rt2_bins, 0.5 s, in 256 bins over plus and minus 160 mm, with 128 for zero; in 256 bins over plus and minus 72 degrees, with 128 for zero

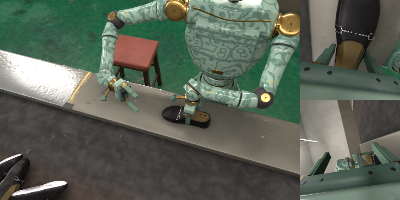R 488 -314 919, 43 90 -8, -2 -8 -100, 110. L 398 -74 796, 1 -1 -100, -100 -1 -1, 74. Camera 1161 46 2015, -53 -23 -82, -33 94 -5

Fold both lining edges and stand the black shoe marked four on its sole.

0 128 128 128 128 128 128 1 129 128 131 128 128 128 0
